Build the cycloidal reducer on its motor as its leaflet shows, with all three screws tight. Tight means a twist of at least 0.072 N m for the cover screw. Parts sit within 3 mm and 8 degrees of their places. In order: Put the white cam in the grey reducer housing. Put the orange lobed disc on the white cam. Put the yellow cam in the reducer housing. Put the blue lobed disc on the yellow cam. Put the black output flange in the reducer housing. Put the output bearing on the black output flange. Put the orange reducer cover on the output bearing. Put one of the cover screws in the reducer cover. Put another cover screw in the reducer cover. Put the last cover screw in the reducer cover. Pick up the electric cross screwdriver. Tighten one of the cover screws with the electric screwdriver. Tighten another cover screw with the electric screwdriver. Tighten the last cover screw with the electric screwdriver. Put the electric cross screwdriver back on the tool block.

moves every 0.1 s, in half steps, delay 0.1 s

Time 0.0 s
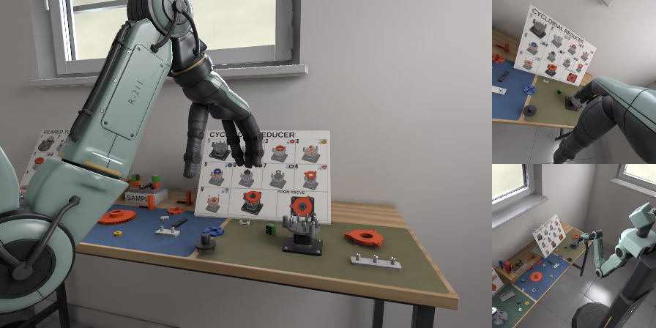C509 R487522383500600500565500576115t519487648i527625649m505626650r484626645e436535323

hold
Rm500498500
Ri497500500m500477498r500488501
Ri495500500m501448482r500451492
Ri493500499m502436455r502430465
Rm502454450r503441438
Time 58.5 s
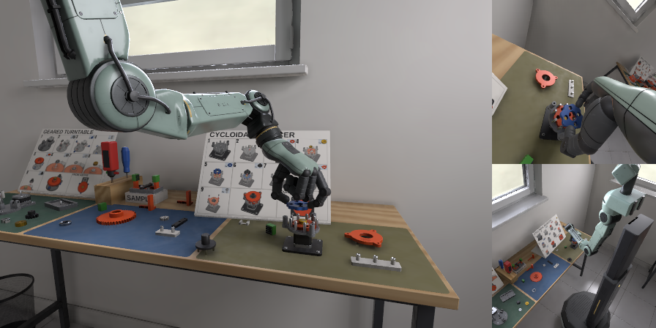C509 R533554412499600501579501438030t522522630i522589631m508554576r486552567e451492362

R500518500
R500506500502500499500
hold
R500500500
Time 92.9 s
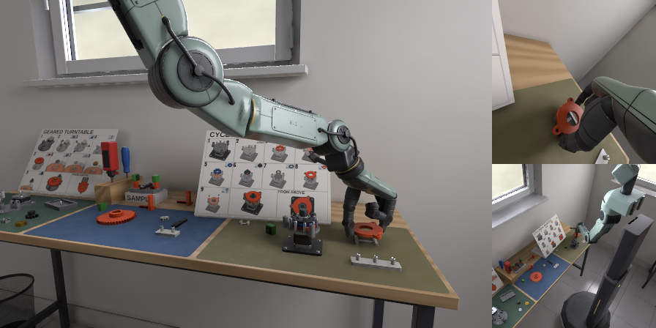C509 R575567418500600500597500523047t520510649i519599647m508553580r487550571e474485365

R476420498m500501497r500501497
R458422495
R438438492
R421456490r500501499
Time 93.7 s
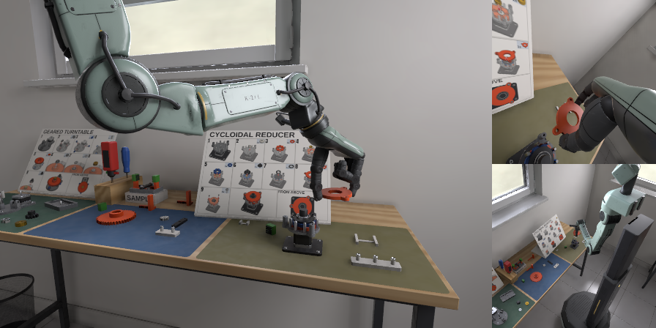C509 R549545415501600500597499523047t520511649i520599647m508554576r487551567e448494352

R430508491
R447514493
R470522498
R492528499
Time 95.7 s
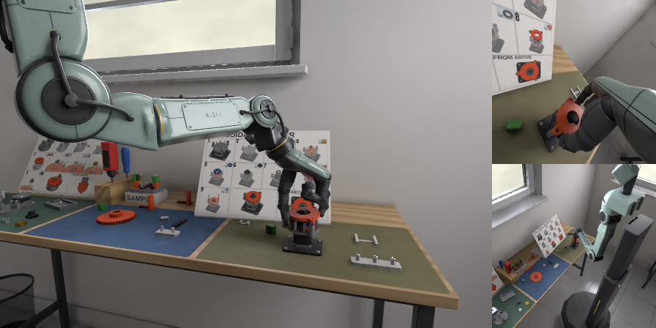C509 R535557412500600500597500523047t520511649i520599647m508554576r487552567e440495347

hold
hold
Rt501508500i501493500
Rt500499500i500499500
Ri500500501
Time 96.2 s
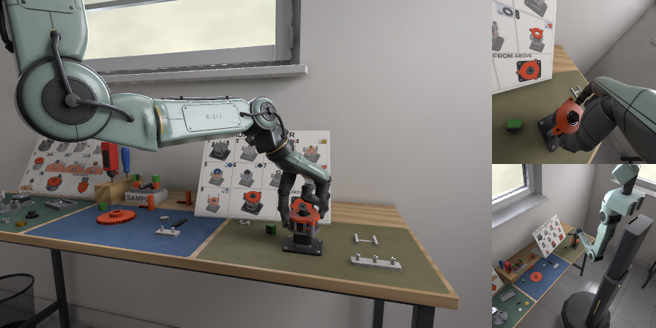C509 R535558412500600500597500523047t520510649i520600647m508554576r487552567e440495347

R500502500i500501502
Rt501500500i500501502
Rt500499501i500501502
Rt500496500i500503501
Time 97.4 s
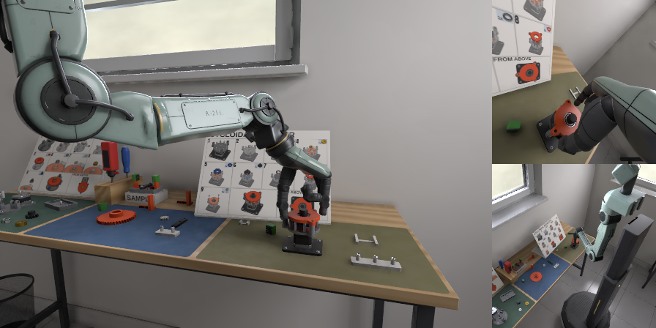C509 R535553413500600500597500523053t520506649i520605650m508552589r487549578e440495346

R500482500
Rr500500501
hold
hold
R516494488t500503500i500498500
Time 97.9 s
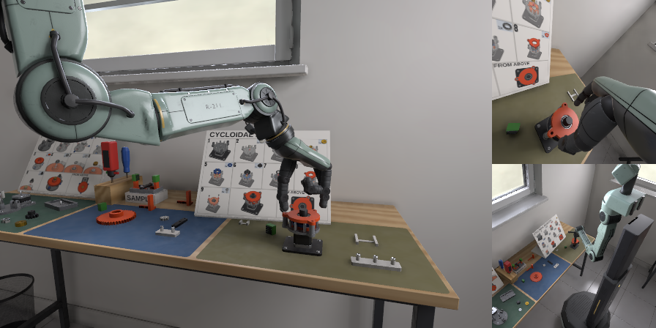C509 R535551413500600500597500523053t520506649i520605650m508553589r487549580e440495346

R535488476t500505498i500494495
R556490462t500509492i500491489
R572496449t501511484i501490485
R579500445t502510482i502491485
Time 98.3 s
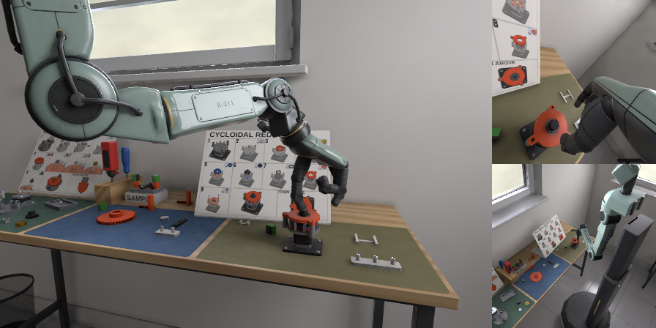C509 R546549405500600500597500523037t520517641i520594639m508553589r487549580e445494349

R582500442t502508488i502491491
R582504442t501508495i502491496
R579510442t500509499i501490500
R577522443t500508499i501490500
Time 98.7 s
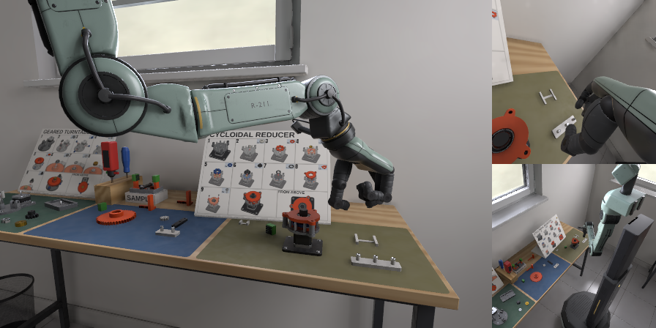C509 R564550392499600500597501523020t522528629i523582630m508553589r487549580e456493351

R574534448t500505500i500495500
R559550459t501505500i501495500
R542562470t500506500
R521562484t500498499i500497499r500500499
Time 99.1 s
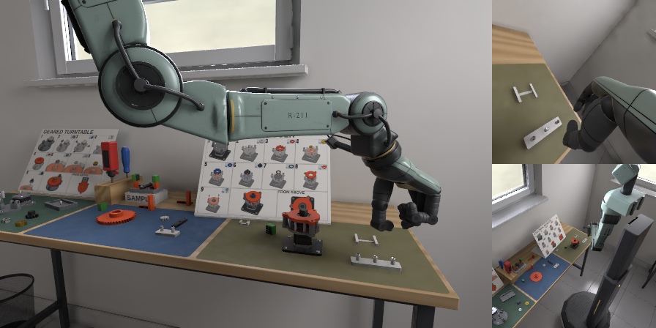C509 R578561383499600500597501523009t522536629i524575631m508553589r487549580e467490351

R505552496t500497500i500499500r500499500
R498530501t500501500r500499500
Rr500500501
R498502501t500504500
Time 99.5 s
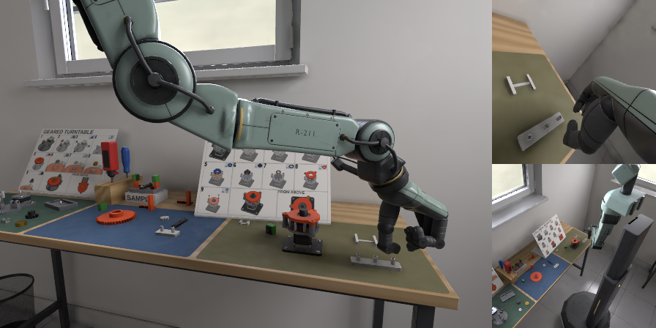C509 R579568382500600500597500523008t522536629i524574631m508553589r487548580e469489351

Rt500501499i500498499r500501499
R497502502t500501500i500501500r500500499
R492506516i500499499
R486512528t500501500i500501500
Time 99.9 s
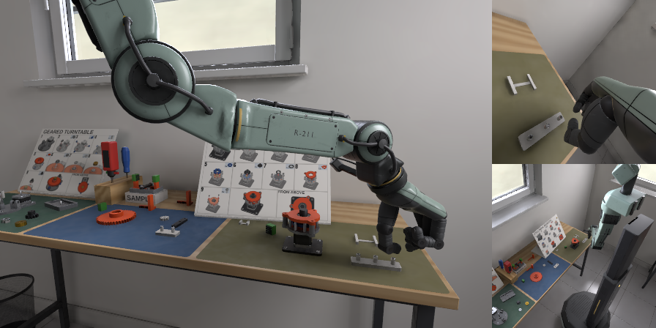C509 R578569383500600500597500523007t522537629i524574630m508553589r487548579e469489352

R488522524t500501500r500500501
R495528509
R500526503
R500520500
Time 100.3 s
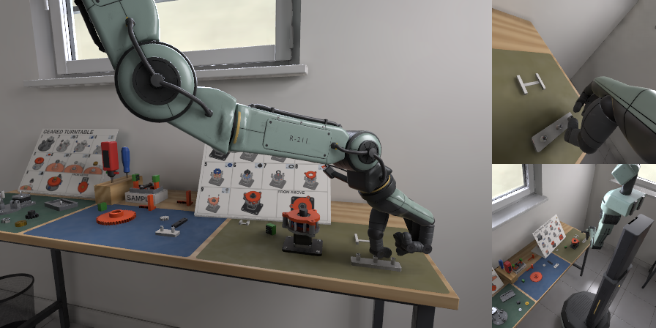C509 R576574386500600500597500523006t522538628i524574630m508553589r487548580e470489353

R499510498
hold
R500500500
hold
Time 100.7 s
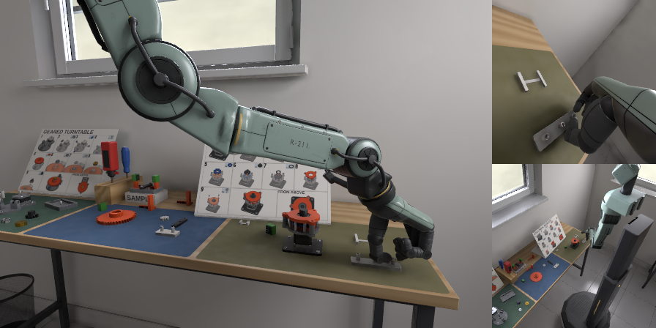C509 R576575386500600500597500523006t522538628i524574630m508553589r487548580e470489353

Rt500501500i500499500
Rt500504500i500496500
hold
Rt500504500i501495500
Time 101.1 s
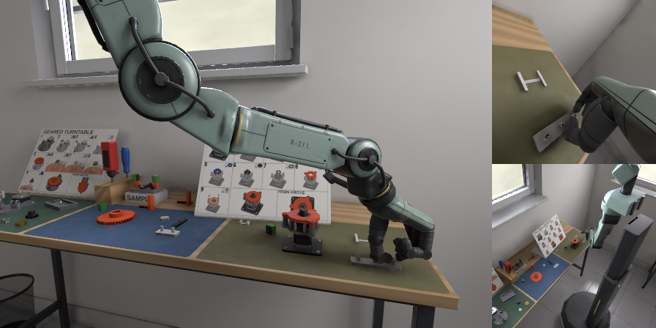C509 R576575386500600500597500523001t522541628i524571630m508553589r487548580e470489353

Rt500503500i501495500
Rt500503500i501495500
Rt500498500i499500500
Rt500501499i500499499m500500499r500500499
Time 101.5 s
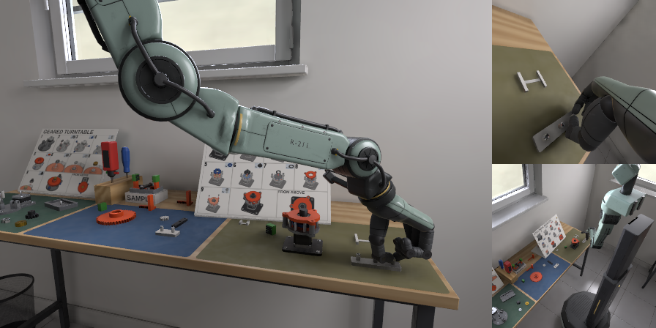C509 R576575386500600500597500523000t522543629i525567631m508553589r487548580e470489353

R500498500t500502498i500498498m500500496r500500496
R500492500
R500484500t500503499i500497499m500500496r500500496
R500476500m500500496r500500497
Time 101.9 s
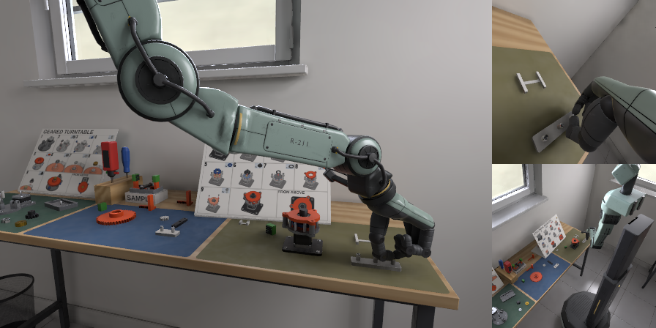C509 R577574386500600500597500523000t522544628i525566630m508553585r487548576e470489353

R498464501m500500496r500500497
R494444502500510500500t501503499i501497499m500500496r500500497
R488426504500520500500m500500496r500501497
R471422512500526500500
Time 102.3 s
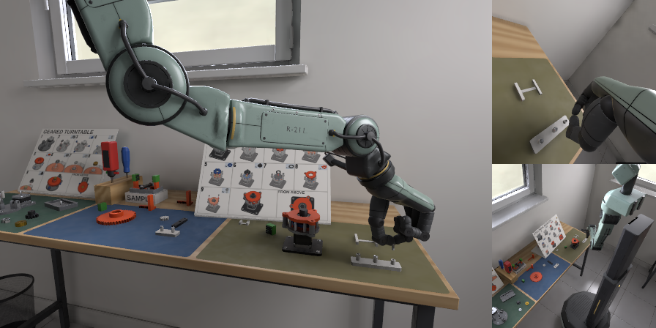C509 R575562387500600500599500515000t522544628i525566630m508553580r487549572e465490352

R453428518498530501500t500504499m500501498r500501498
R434446526498532501500r500501498
R420466531498532501500r500501498
R413484534500530503500
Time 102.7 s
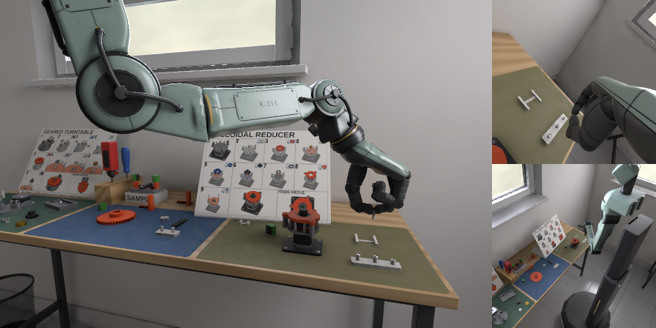C509 R562549392501600500600499492000t522544629i525566630m508554578r487550569e453493352

R411494536501530502500
R414500533500530500500
R422504530500528503500
R436508524500522503500
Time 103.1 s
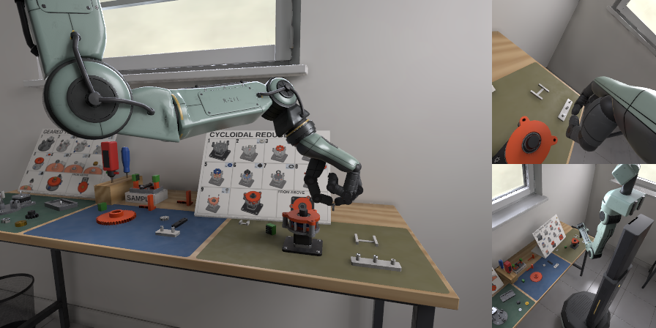C509 R543549399501600500595499470000t522544629i525566630m508554578r487550569e445494350

R455514520500516503500
R475524510500510503500
R492528503
R498518501
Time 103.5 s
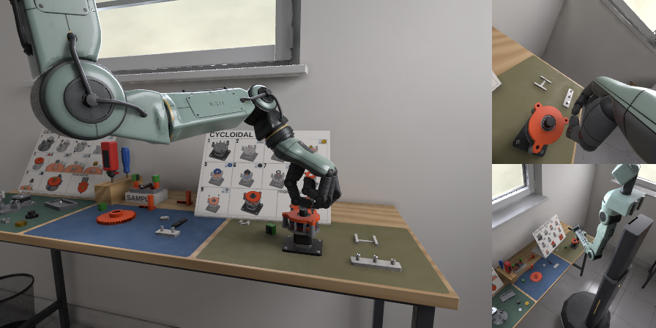C509 R537553401500600500593499462000t522544629i525566630m508554578r487550569e443494350

hold
hold
R500500500
R500504500
R501508502
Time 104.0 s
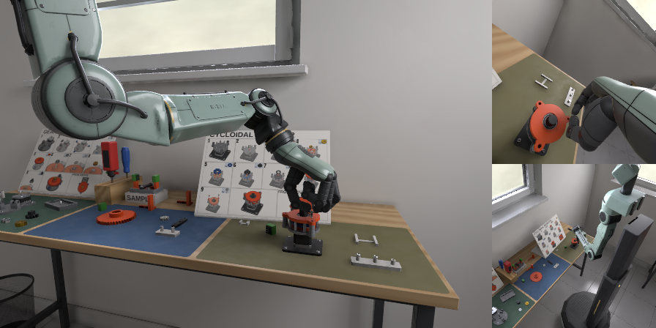C509 R537554401500600500593500463000t522544629i525566630m508554578r487550569e443494350

R501508502
R500506500
R500506500
R500506500
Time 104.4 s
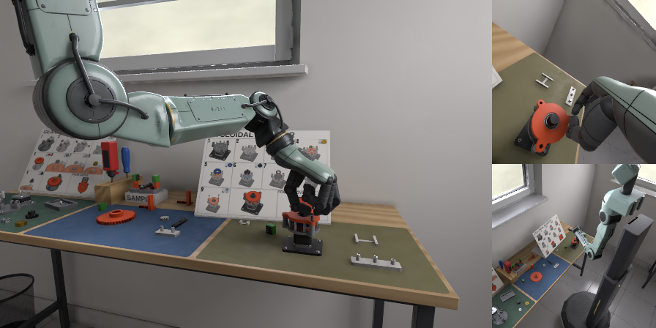C509 R537556401500600500593500463000t522544629i525566630m508554578r487550569e444494350

R500506500
R500506500
R500508500
R500506500
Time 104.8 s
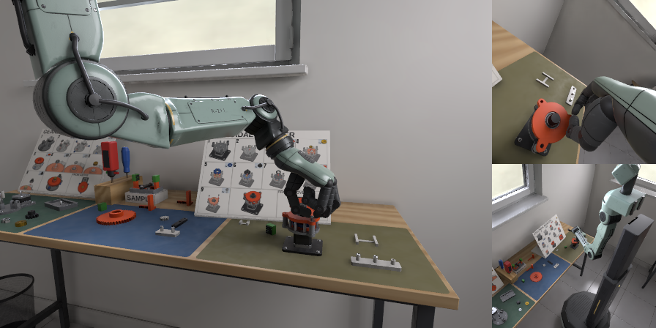C509 R537557401500600500593500463000t522545629i525566631m508554578r487550569e444494351

Ri500496498
hold
hold
Rt501502499i501498499
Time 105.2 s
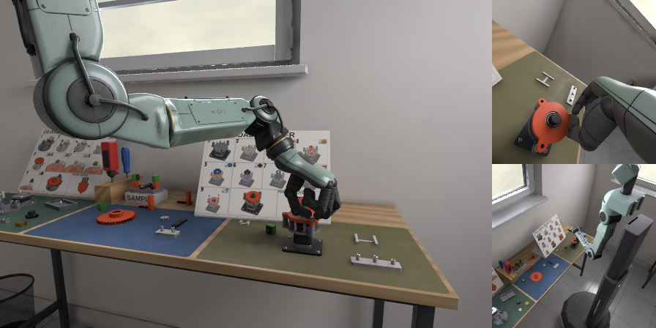C509 R537557401500600500593500463000t522545629i525567631m508554578r487550569e444494351

Rt501500500i501500500
Rt500499500i500501500
R500502500
Rt500498500i500502500
R500500500t500498500i500502500
Rt500496500i500505500m500500501r500500501
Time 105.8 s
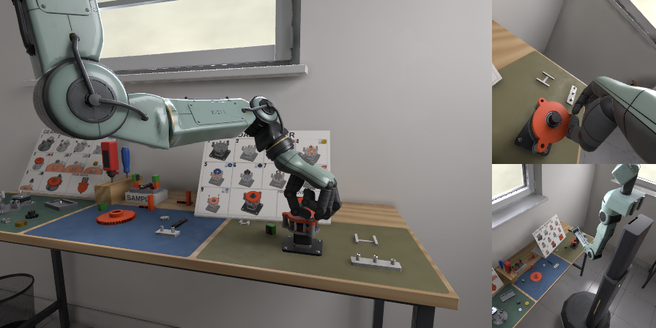C509 R537558401500600500593500463000t522543629i525569631m508554578r487550569e444494350

Rt500497500i499504500m500499505r500499505
Rm500500507r500499506
Rm500500507r500499507
R500496500m500499506r500499506
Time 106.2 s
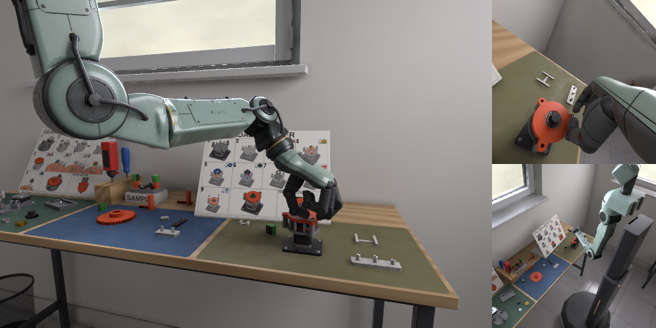C509 R537558401500600500593500463004t522540629i524573631m508553585r487549575e444494350

R500488500m500500503
R500476500m500500502
R500462500m500500502r500500501
R500464500
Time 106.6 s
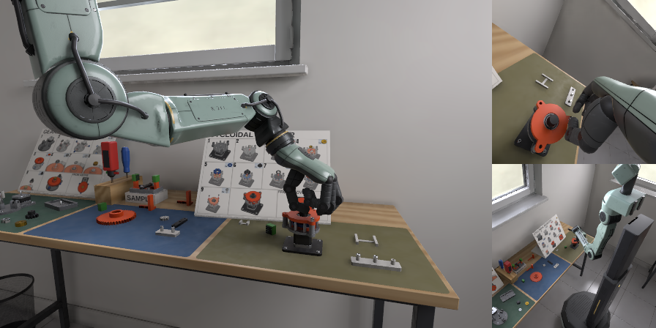C509 R537552401500600500593500463004t522540629i524573631m508553589r487548579e444494350

R500482500
hold
hold
R517500492500492500500t500499500i499502500
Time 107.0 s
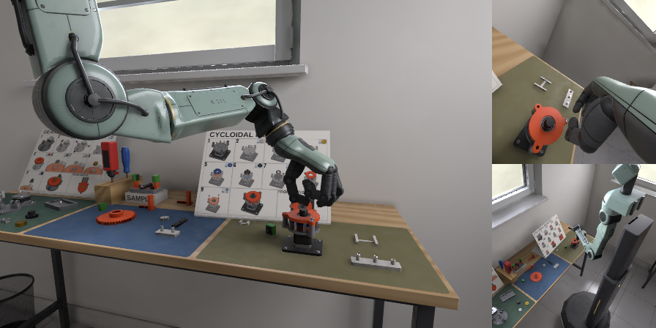C509 R537550401500600500593500463004t522540629i524573631m508552590r487548580e444494350

R535500483500482500500
R552504473500476500500i500501500
R564512466500470500500
R569516465500468500500
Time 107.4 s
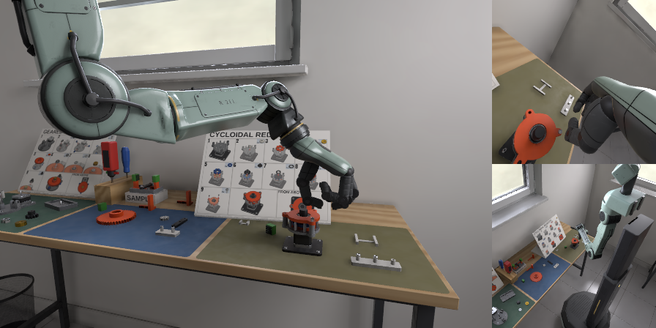C509 R548551396499600500598501480005t522539629i524574631m508552590r487548580e446494350

R569518465502468499500
R567522466500466497500
R566526467500466497500
R558536468500468497500
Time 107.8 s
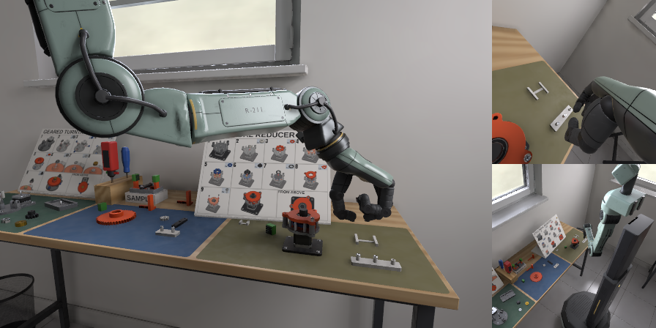C509 R562556389499600499600501505005t522539629i524574631m508552590r487549580e453493351

R549546475502470499500
R529552485502478499500
R511548494500488497500
R502530499500494497500
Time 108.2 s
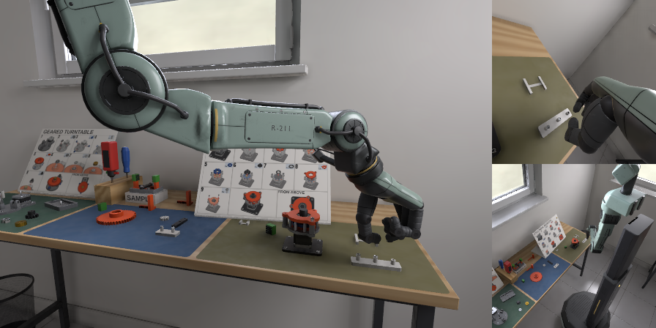C509 R570567385499600500598501522005t522539629i524574631m508552590r487549580e461492351

hold
R497500500
hold
R500502503
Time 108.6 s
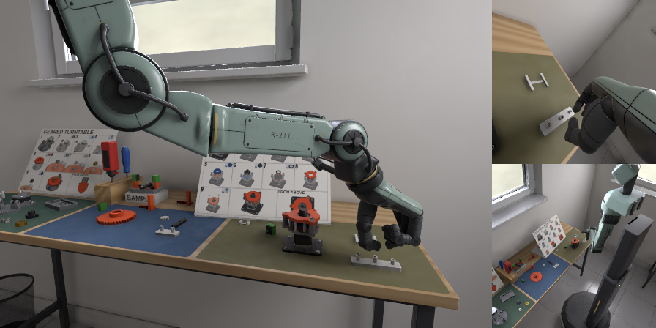C509 R569568385500600500597500523005t522539629i524574631m508552590r487549580e460492350

R497508515
R493514523
R493522518
R496526508
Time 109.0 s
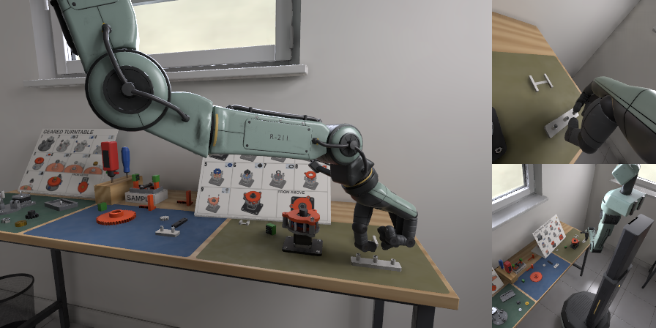C509 R568571389500600500597500523005t522539629i524574631m508552590r487549580e461491352

R498524501
R500518500
R500510500
hold
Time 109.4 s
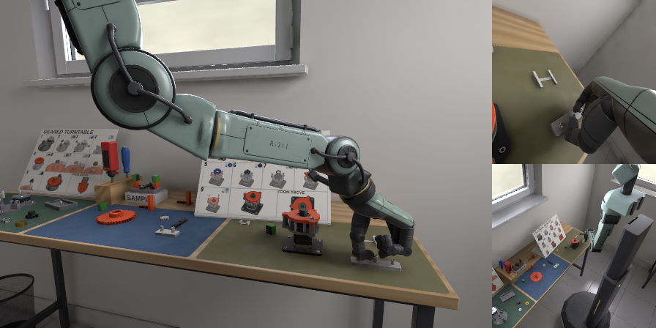C509 R568575389500600500597500523005t522539629i524574631m508552590r487549580e462491352

hold
Rt500502500i500498500
Rt500505500i500495500
Ri500495500
Rt500504500i501494500
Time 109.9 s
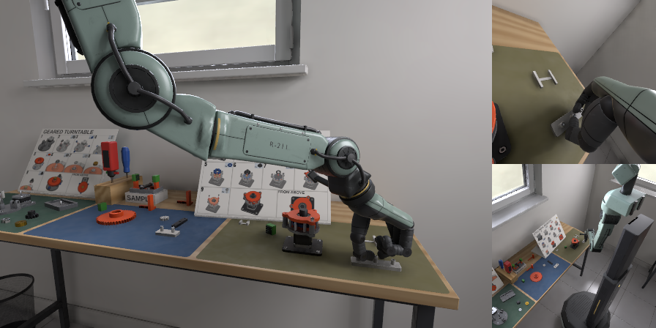C509 R568575389500600500597500523000t522543629i524570631m508552590r487549580e462491352

Rt500503500i501494500
Rt500498500i500499499
Rt500500499i500498498m500500499r500500499
Rt501502498i501498498m500499496r500500496
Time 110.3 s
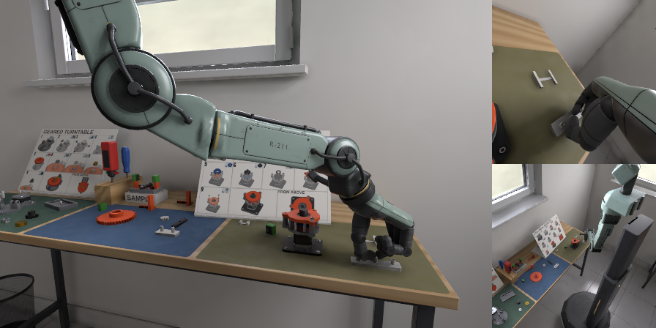C509 R568575389500600500597500523000t522543629i525567631m508552590r487549579e462491352

hold
R500492500t501504499i501497499m500500496r500500496
R500482500i500497499m500500496r500500497
R500474500i500497498m500500496r500500497
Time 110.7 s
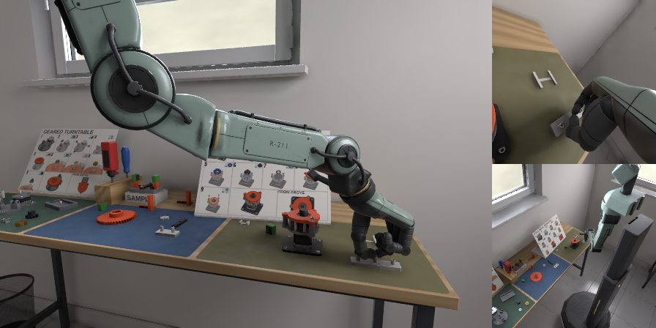C509 R568573389500600500597500523000t523545628i525566630m508552584r487549574e461491352

R500464500498502501500i500496499m500500496r500501497
R496440505500510500500m500500496r500501497
R490418513500518500500t500503498
R474416532500522503500t500504498m500501498r500501498
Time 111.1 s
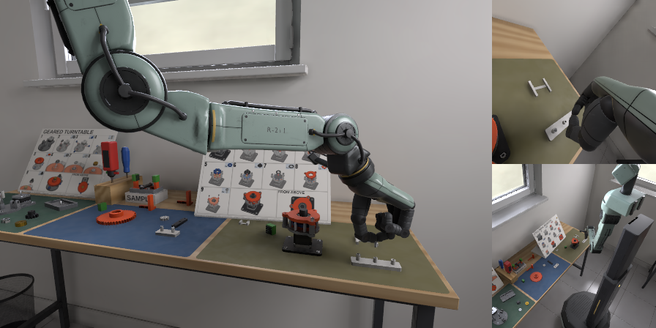C509 R567561390501600500599499516000t522544629i525566631m508552579r487550571e458492351

R457426553500524503500
R442450570500524500500
R435474580500524500500
R432490582498526501500
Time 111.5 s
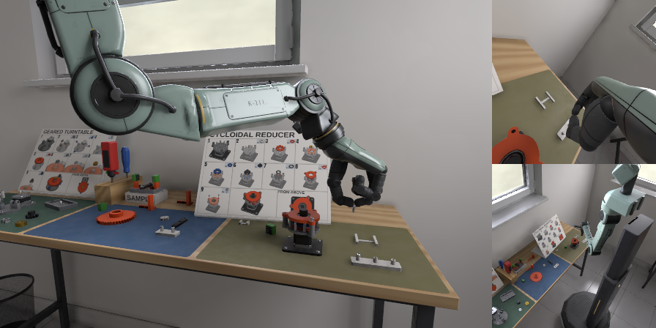C509 R556549404501600500600499497000t522544629i525566631m508553578r487550570e452493354

R434498578498524501500
R444506568500520503500
R457512553500514503500
R476522531501508502500
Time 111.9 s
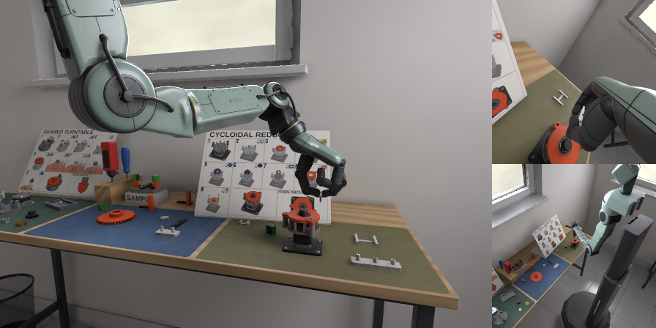C509 R544550418500600499598499482000t522544629i525566631m508553578r487550570e452493359

R491528512
R498520501
hold
R500500500500500500500
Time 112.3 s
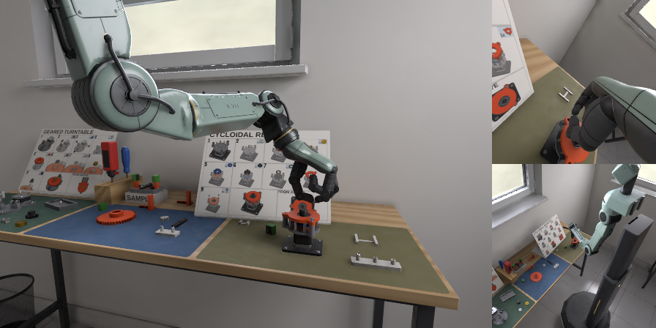C509 R542554419500600500598500480000t522544629i525566631m508553578r487550570e452492359

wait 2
R499504498
R499508498
R499508498
R500506500
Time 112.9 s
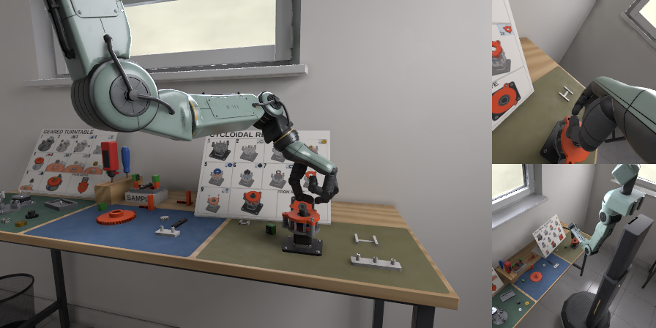C509 R542555419500600500598500480000t522544629i525566631m508553578r487550570e452492359

R500508500
R500508500
R500506500
R500506500t500503499i500498499
